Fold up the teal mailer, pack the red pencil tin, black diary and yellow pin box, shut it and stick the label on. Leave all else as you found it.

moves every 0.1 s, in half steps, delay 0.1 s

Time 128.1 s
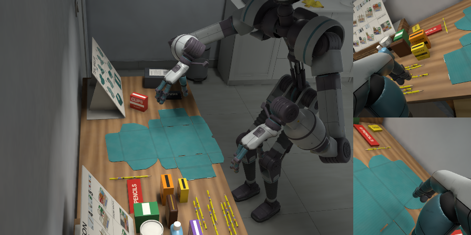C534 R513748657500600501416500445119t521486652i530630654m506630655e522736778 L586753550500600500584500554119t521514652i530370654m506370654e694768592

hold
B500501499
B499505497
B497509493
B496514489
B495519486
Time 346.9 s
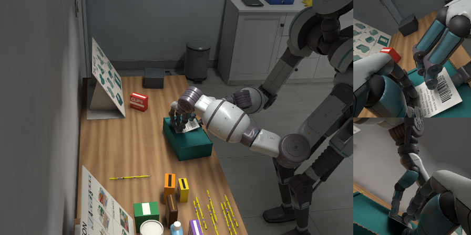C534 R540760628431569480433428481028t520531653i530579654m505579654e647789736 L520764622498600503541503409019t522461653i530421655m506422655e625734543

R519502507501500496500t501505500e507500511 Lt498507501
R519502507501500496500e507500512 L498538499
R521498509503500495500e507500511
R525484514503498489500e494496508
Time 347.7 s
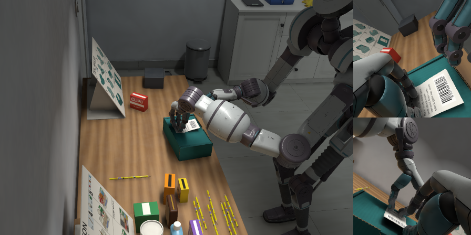C534 R550754635440578481427437474022t521537653i530579654m505579654e644786744 L521764622498600503541503409020t521462653i530421655m506422655e625734543

R452478575513470478500
R452478575513470478500 Lt498507502
R450478576513470478500e428392617
R449478574513468478500
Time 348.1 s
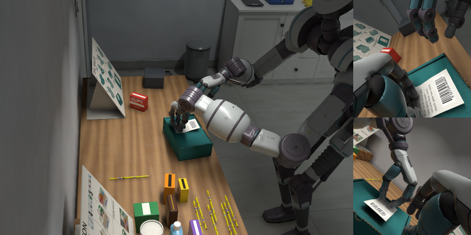C534 R543749651457588479426452452022t522537653i530579654m505579654e627769768 L520764622498600503541503409020t521462653i530421655m506422655e625734543

R449478574513468478500
R449478574511470478500
R451480571511472478500
R456484559509476481500
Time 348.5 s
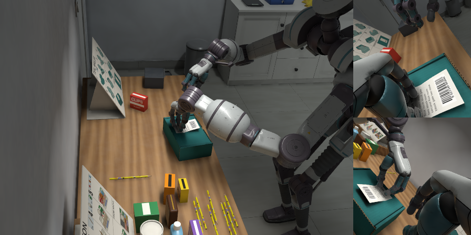C534 R535744667475595481434469432022t522537653i530579654m505579654e616746788 L520764622498600503541503409020t522462653i530421655m506422655e625734543

R464486545507482486500
R476494525504490491500
hold
hold
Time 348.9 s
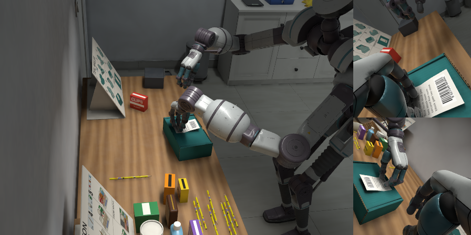C534 R529741677487598483441479422022t522537653i530579654m505579654e611735793 L520764622498600503541503409020t521462653i530421655m506422655e625734543

hold
hold
hold
R491508498
R489508497
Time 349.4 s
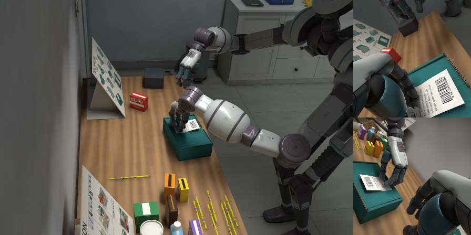C534 R529741677487598483441479422022t522537653i530579654m505579654e611735793 L521764622498600503541503409020t521462653i530421655m506422655e625734543

hold
Lt497507501
R494506500
hold
L497534497
L498516499t498507502
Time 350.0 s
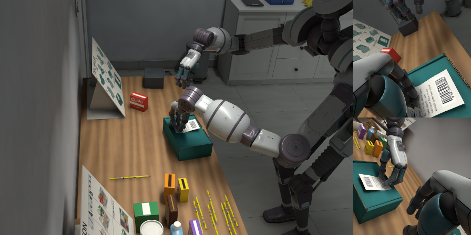C534 R528742677487598483441479422022t522537653i530579654m505579654e611735793 L521764622498600503541503409020t521462653i530421655m506422655e625734543

L499500498
L506486500
L515476502
L529480509t501497499e516496481
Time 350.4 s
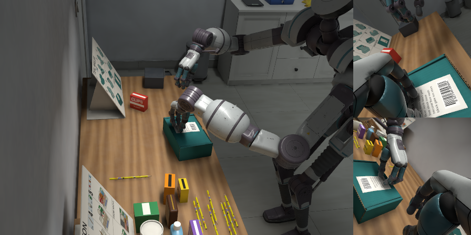C534 R527742677488598483441479422022t522537653i530579654m505579654e611735793 L521763622499600504541504409026t520468655i530421655m506422655e625734542

L539494512t502494499
L534506512t502494499
L525512508
L513520503
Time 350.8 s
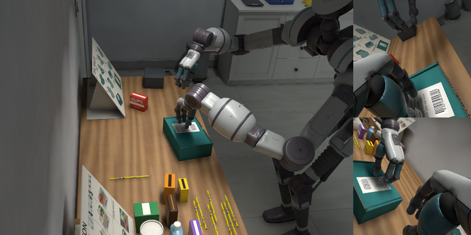C534 R528742677487598483441479422022t522537653i530579654m505579654e611735793 L528761624498600504541505409022t521464654i530421655m506422655e629734539

L504526501
L500528500
L500526500
L500524500
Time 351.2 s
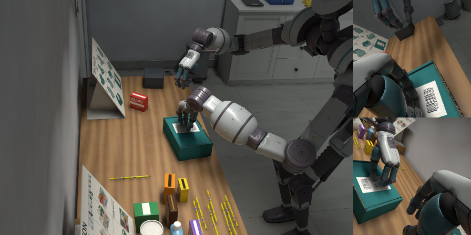C534 R527742677488598483441479422022t522537653i530579654m505579654e611735793 L529764624498600504541505409020t522462654i530421655m506422655e631736539

L501520502
L499504502t500501500
L501490502
L509480504
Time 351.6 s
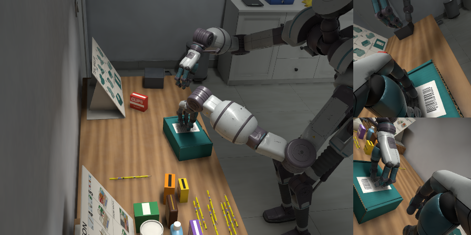C534 R528742677488598483441479422022t522537653i530579654m505579654e611735793 L530764625498600504541504409020t521462653i530421655m506422655e631736539

L522476506
L534486510
L536496511
L530508511
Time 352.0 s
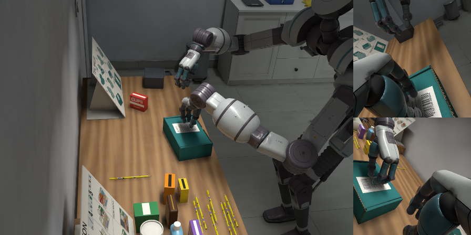C534 R527742677488598483441479422022t522537653i530579654m505579654e611735793 L535760626498600504541505409020t521462653i530421655m506422655e633736536

L520514507
L509520504
L502524501
L500526500
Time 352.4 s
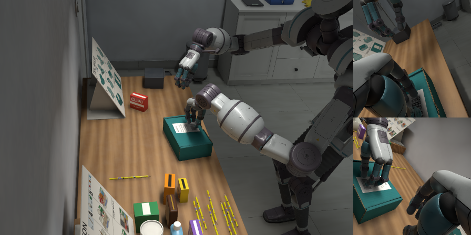C534 R527742677488598483441479422022t522537653i530579654m505579654e611735793 L538763627498600504541505409020t521462653i530421655m506422655e636739536

L500524500
L500522500
L501516502
L499494502
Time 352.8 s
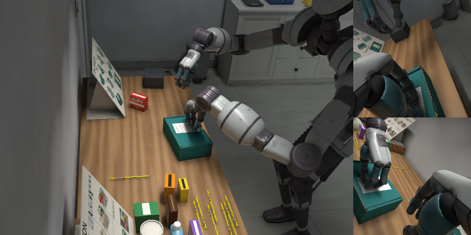C534 R528742677487598483441479422022t522537653i530579654m505579654e611735793 L539765627498600504541505409019t521461653i530421655m506422655e636739536

L498470501t501502501
L501446496502498501500e493474488
L508438483502494501500t501500500
L521450455503484503500t500499500
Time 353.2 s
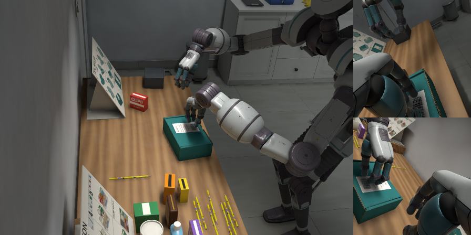C534 R527742677488598483441479422022t522537653i530579654m505579654e611735793 L538759627498600504541505409021t521463654i530421655m506422655e634736535

L534468427503476503500
L540476411505470503500
L541476406505468503500
L542476408505468503500
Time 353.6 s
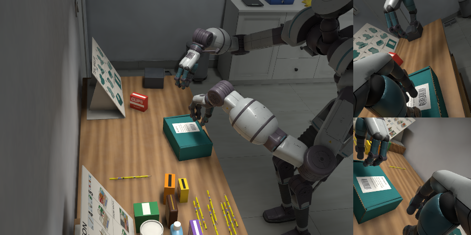C534 R527742677488598483441479422022t522537653i530579654m505579654e611735793 L544750614494600506555508417020t521462653i530421655m506422655e646733524

L540476411503468505500
L540476411503468503500
L540476409503468503500
L538476411503468503500
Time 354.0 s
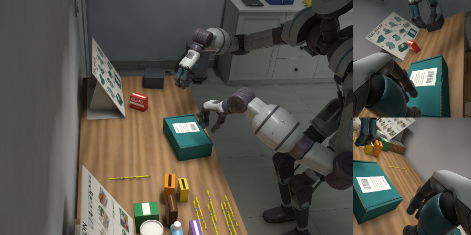C534 R527742677488598483441479422022t522537653i530579654m505579654e611735793 L553745594490599508574513434020t521462654i530421655m506422655e666728511

L538478417505472503500
L531480430503476503500e576456465
L523486446502482501500e557460474
L511494472500490500500
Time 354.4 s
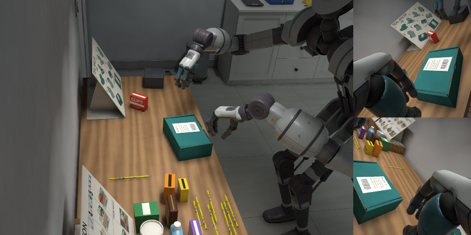C534 R527742677488598483441479422022t522537653i530579654m505579654e611735793 L561739575485598508587517453020t521462654i530421655m506422655e688718501

L502500491
hold
L500500500500500500500
hold
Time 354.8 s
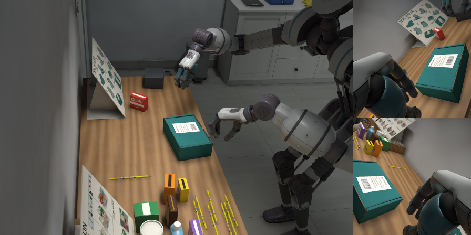C534 R527742677488598483441479422022t522537653i530579654m505579654e611735793 L562739572485599508588517455020t521462654i530421655m506422655e689717500

hold
hold
hold
hold
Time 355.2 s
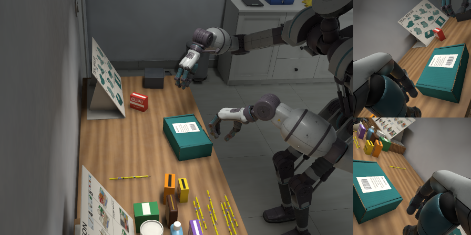C534 R527742677488598483441479422022t522537653i530579654m505579654e611735793 L562739572484598508588517455020t521462654i530421655m506422655e689717500

hold
hold
hold
hold
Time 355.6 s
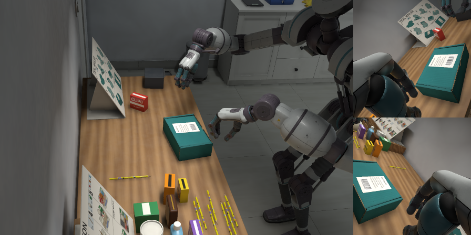C534 R527742677488598483441479422022t522537653i530579654m505579654e611735793 L562739572485598508588517455020t521462654i530421655m506422655e689717500

hold
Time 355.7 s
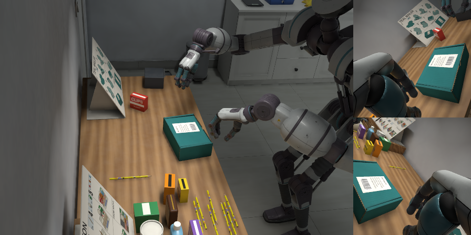C534 R527742677488598483441479422022t522537653i530579654m505579654e611735793 L562739572485598508588517455020t521462654i530421655m506422655e689717500

hold
hold
hold
hold
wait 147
done
